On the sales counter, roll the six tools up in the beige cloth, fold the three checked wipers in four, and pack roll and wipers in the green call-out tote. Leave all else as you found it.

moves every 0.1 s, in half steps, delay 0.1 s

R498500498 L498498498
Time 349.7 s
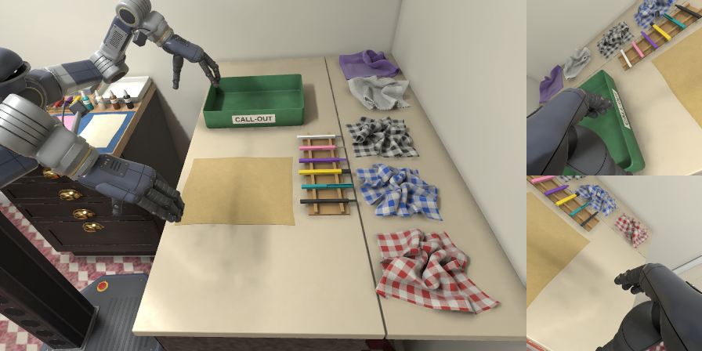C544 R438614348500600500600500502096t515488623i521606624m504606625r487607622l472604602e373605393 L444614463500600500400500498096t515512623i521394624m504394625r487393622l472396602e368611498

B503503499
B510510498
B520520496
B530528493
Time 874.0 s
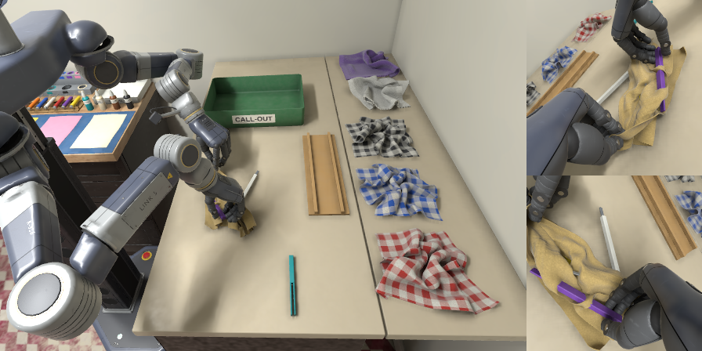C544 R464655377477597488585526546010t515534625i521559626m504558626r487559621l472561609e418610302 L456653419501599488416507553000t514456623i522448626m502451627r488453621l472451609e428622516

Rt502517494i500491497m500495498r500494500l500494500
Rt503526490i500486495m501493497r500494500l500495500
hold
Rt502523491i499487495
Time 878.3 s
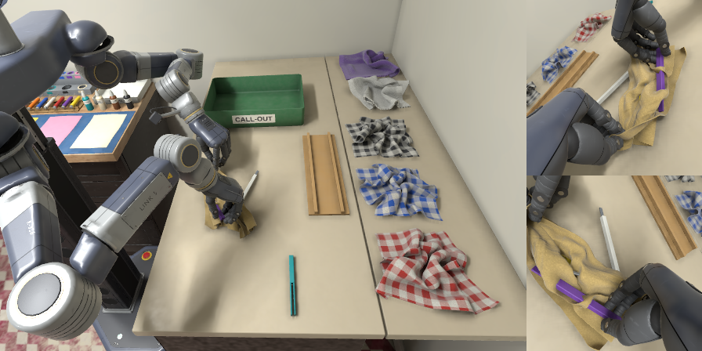C544 R464655377477597488585526546007t515535625i521556626m503556626r487549621l472551609e418610302 L456653419501599488416507553000t514456623i522448626m502451627r488453621l472451609e428622516

hold
Rt503528488
Rt503528488i498483493m500490495r500499500
hold
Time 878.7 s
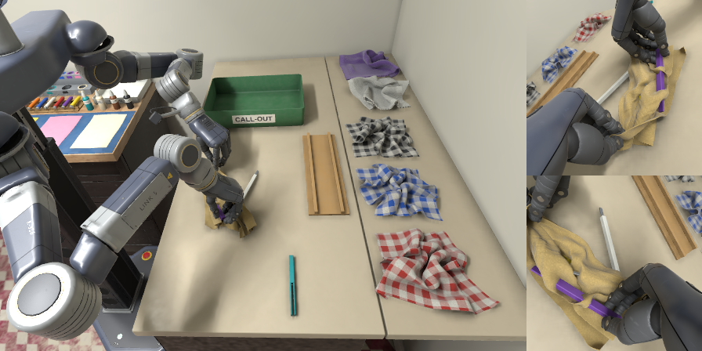C544 R464655377477597488585526546005t515537625i522557626m504557626r487549621l473550609e418610302 L456653419501599488416507553000t514456623i522448626m502451627r488453621l472451609e428622516

hold
hold
hold
R498498500
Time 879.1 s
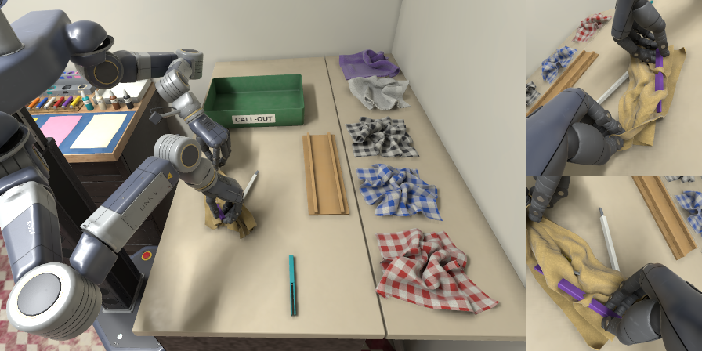C544 R464655377477597488585526546005t515536625i521557626m503556626r487548621l473550609e418610302 L456653419501599488416507553000t514456623i522448626m502451627r488453621l472451609e428622516

R498496500
R498494498500502498500
R498494496502506496500
R498492494502506496500
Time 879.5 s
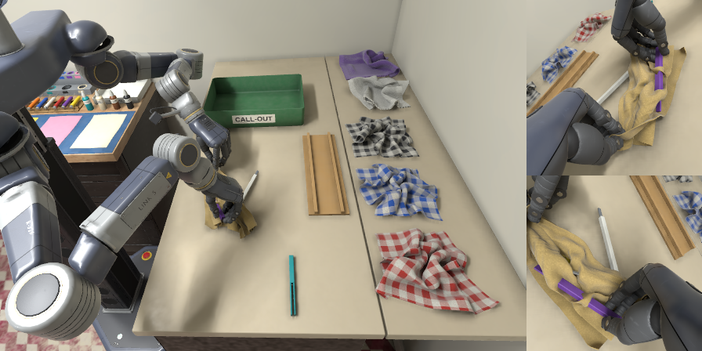C544 R464654377478597488586525545005t515536625i521557626m503556626r487548621l473550609e418610302 L456653419501599488416507553000t514456623i522448626m502451627r488453621l472451609e428622516

R496490494502506496500
R496490494502508496500
R498492492502508496500
R496492490502508494500
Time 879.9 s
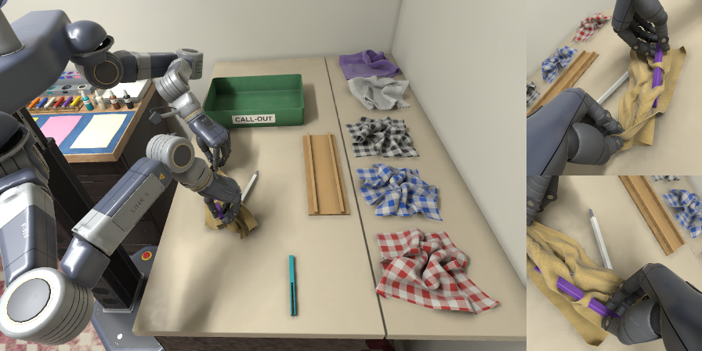C544 R464653375481598492589521540005t515536625i521557626m503556626r487548621l473550609e415610300 L456653419501599488416507553000t514456623i522448626m502451627r488453621l472451609e428622516

R496492490502510494500 L498500500
R496494490500510496500
R496496490500510496500
R496496490502510494500e486496491
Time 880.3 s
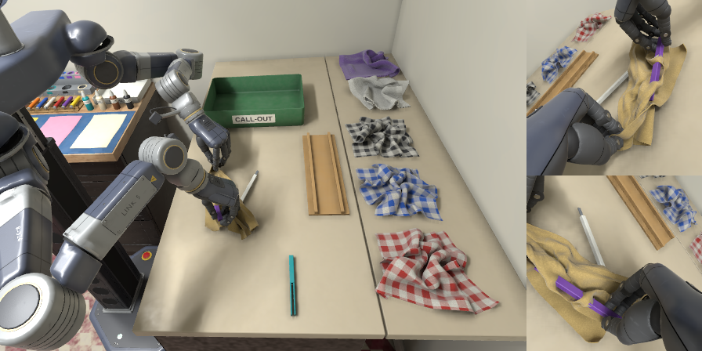C544 R463652373483598494592518534005t515536625i521557626m503556626r487548621l473550609e413610298 L456653419501599488416507553000t514456623i522448626m502451627r488453621l472451609e428622516

R498496490502510494500
R496494488500508494500
R496496488500508494500
R498496488502510494500
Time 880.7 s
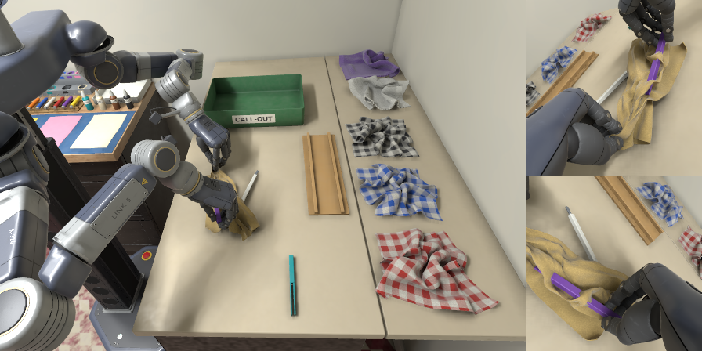C544 R463651371488599496595513528005t516536625i521557626m503556626r487548621l473550609e410610296 L456653419501599488416507553000t514456623i522448626m502451627r488453621l472451609e428623516

R496496488502510496500
R496496490502508496500
R496498490500506496500
R498498490500504496500
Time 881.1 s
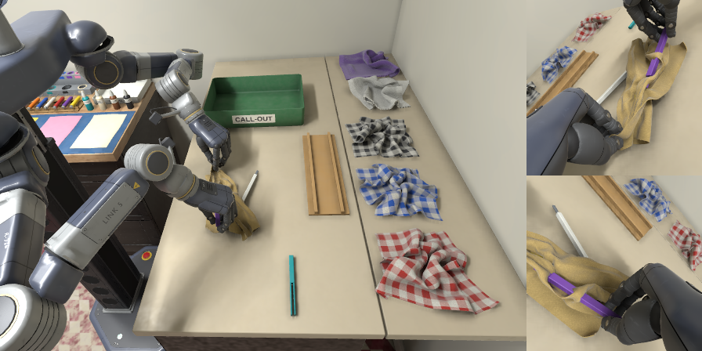C544 R463650368491600498597509521005t515536625i521557626m503556626r487548621l473550609e406611295 L456653419501599488416507553000t514456623i522448626m502451627r488453621l472451609e428623516

R498498490500504498500
R498498488
R498498488500502498500
R498498488500502498500
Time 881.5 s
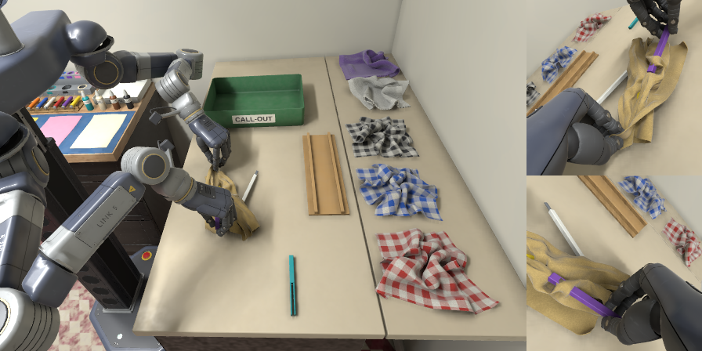C544 R463650366493600499598507519005t515536625i521557626m503556626r487548621l473550609e403612294 L456653419501599488416507553000t514456623i522448626m502451627r488453621l472451609e428623516

R496498490500502498500
R498498490
R498498490500502498500
R498498490
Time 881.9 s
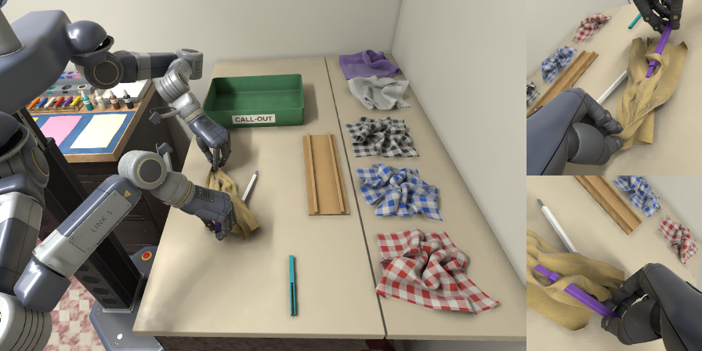C544 R463650363494600499598506517005t515536625i521557626m503556626r487548621l473550609e400612293 L456653419501599488416507553000t514456623i522448626m502451627r488453621l472451609e428623516

R498498490
R498498490500502498500
R498498490
R498500490500502498500
